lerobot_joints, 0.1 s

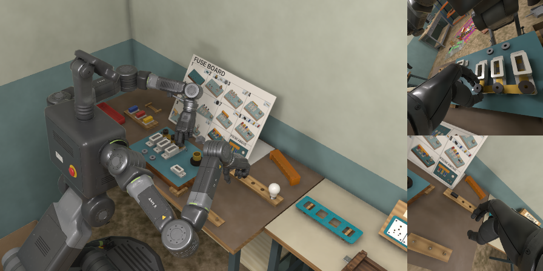R joints 143 105 -114 130 78 -81 27, 359 -416 171, 0 0 -100, 100 0 0, 31, tips 15 24 124, 23 69 125, 6 70 125, -10 40 66, -22 39 60. L joints 94 9 -91 71 125 -89 -92, 432 -40 78, 1 1 -100, 88 47 1, 25, tips 18 -27 125, 24 -67 126, 7 -67 126, -10 -42 57, -22 -41 51. Torso joints 223. Base. Camera -507 -1193 1272, 53 58 -62, 74 -67 1
{"right_j1.pos": 143.3, "right_j2.pos": 104.8, "right_j3.pos": -114.2, "right_j4.pos": 130.1, "right_j5.pos": 78.3, "right_j6.pos": -80.6, "right_j7.pos": 27.0, "right_grip.pos": 32, "right_thumb_x.pos": 14.8, "right_thumb_y.pos": 23.9, "right_thumb_z.pos": 124.2, "right_index_x.pos": 23.4, "right_index_y.pos": 69.4, "right_index_z.pos": 125.0, "right_middle_x.pos": 6.2, "right_middle_y.pos": 70.3, "right_middle_z.pos": 125.1, "right_ring_x.pos": -10.3, "right_ring_y.pos": 39.9, "right_ring_z.pos": 65.9, "right_little_x.pos": -21.7, "right_little_y.pos": 38.7, "right_little_z.pos": 59.9, "left_j1.pos": 94.0, "left_j2.pos": 8.8, "left_j3.pos": -91.0, "left_j4.pos": 70.5, "left_j5.pos": 124.8, "left_j6.pos": -88.5, "left_j7.pos": -91.5, "left_grip.pos": 26, "left_thumb_x.pos": 17.7, "left_thumb_y.pos": -27.3, "left_thumb_z.pos": 124.7, "left_index_x.pos": 23.9, "left_index_y.pos": -67.4, "left_index_z.pos": 126.0, "left_middle_x.pos": 7.0, "left_middle_y.pos": -67.5, "left_middle_z.pos": 125.6, "left_ring_x.pos": -10.1, "left_ring_y.pos": -41.6, "left_ring_z.pos": 56.5, "left_little_x.pos": -22.4, "left_little_y.pos": -40.9, "left_little_z.pos": 51.0, "t1.pos": 223.4, "forward.pos": 0.0, "left.pos": 0.0, "turn_left.pos": 0.0}

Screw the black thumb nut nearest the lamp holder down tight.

{"right_j1.pos": 143.2, "right_j2.pos": 104.9, "right_j3.pos": -114.3, "right_j4.pos": 130.0, "right_j5.pos": 78.3, "right_j6.pos": -80.5, "right_j7.pos": 26.9, "right_grip.pos": 32, "right_thumb_x.pos": 15.0, "right_thumb_y.pos": 24.0, "right_thumb_z.pos": 124.2, "right_index_x.pos": 23.5, "right_index_y.pos": 69.3, "right_index_z.pos": 125.0, "right_middle_x.pos": 6.2, "right_middle_y.pos": 70.8, "right_middle_z.pos": 124.8, "right_ring_x.pos": -10.4, "right_ring_y.pos": 39.9, "right_ring_z.pos": 65.8, "right_little_x.pos": -21.4, "right_little_y.pos": 38.6, "right_little_z.pos": 60.0, "left_j1.pos": 94.8, "left_j2.pos": 18.7, "left_j3.pos": -92.3, "left_j4.pos": 84.6, "left_j5.pos": 121.5, "left_j6.pos": -68.2, "left_j7.pos": -63.9, "left_grip.pos": 34, "left_thumb_x.pos": 15.7, "left_thumb_y.pos": -23.3, "left_thumb_z.pos": 124.7, "left_index_x.pos": 23.2, "left_index_y.pos": -71.1, "left_index_z.pos": 124.9, "left_middle_x.pos": 7.0, "left_middle_y.pos": -70.5, "left_middle_z.pos": 125.6, "left_ring_x.pos": -10.1, "left_ring_y.pos": -40.6, "left_ring_z.pos": 60.5, "left_little_x.pos": -21.4, "left_little_y.pos": -39.9, "left_little_z.pos": 56.0, "t1.pos": 223.7, "forward.pos": -0.2, "left.pos": 0.0, "turn_left.pos": 0.0}
